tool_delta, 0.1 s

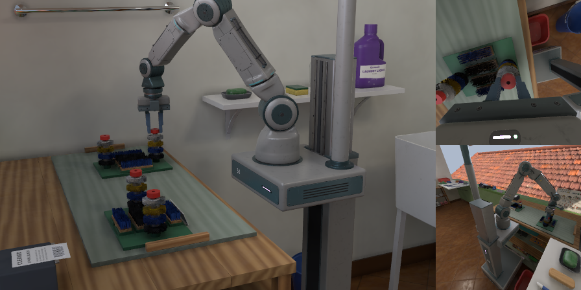R -234 442 1857, 0 100 0, 98 0 21, 31. Base. Camera 1465, 0 26 97, 100 2 0

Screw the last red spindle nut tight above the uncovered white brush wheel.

R501500500500501561490 B500500500
